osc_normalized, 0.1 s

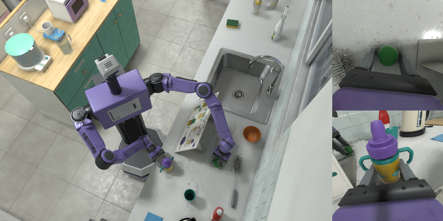R 465 91 41, 93 30 -21, 31 -95 0, 60. L 596 389 35, 13 -26 -96, -89 -45 0, 67. Base. Camera 940 -27 1735, -43 15 -89, 44 89 -6

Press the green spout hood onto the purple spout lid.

[0.000, 0.000, 0.000, 0.000, 0.000, 0.000, -0.06, 0.000, 0.000, 0.000, 0.000, 0.000, 0.000, -0.43, 0.000, 0.000, 0.000]
